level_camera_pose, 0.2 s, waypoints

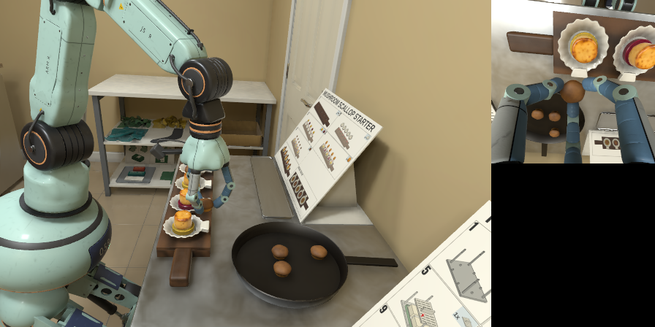R -62 355 569, 0 100 0, 35 0 94, 30, tips 0 -23 146, 19 11 146, -21 12 146. Base. Camera 466, 3 42 91, 100 -7 0
R485589392500600500535500594030t500500500i500500500m500500500 B500500500

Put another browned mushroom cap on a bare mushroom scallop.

R480588394500600500538500593015t500504499i494496497m506497498
